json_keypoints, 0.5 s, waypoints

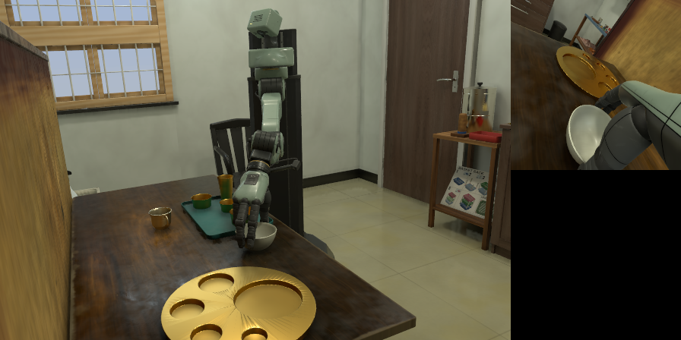R 935 6 760, 14 -3 -99, 96 -25 14, 115, tips 19 -13 147, 31 125 149, 8 126 150, -13 48 80. Base. Camera 1885 134 1185, -96 -12 -25, -11 99 -5
{"arm": {"points": [918.8, 10.2, 878.7, 870.3, 22.8, 750.4, 999.9, -10.5, 769.3], "thumb": [19.2, -12.7, 147.5], "index": [31.0, 124.7, 149.0], "middle": [8.1, 125.7, 149.8], "ring": [-13.1, 48.3, 79.7]}, "base": [0.0, 0.0, 0.000]}

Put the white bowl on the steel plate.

{"arm": {"points": [918.9, 10.2, 878.7, 877.3, 21.0, 751.4, 993.0, -8.7, 768.3], "thumb": [19.3, -6.6, 148.4], "index": [31.0, 119.3, 149.8], "middle": [8.0, 107.5, 149.7], "ring": [-13.1, 48.2, 79.1]}}
